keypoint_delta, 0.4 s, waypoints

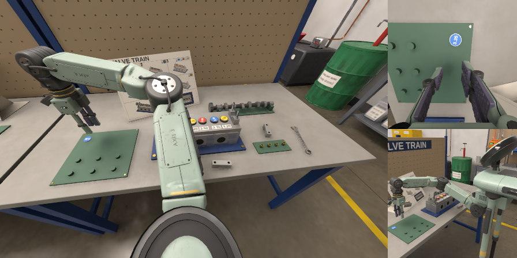R -429 368 389, -1 100 -1, -13 1 99, 37. Base. Head -7 45. Camera 460, 0 70 71, 100 0 0

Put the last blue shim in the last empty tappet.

R445540499500501502500500502 B500500500 E500500
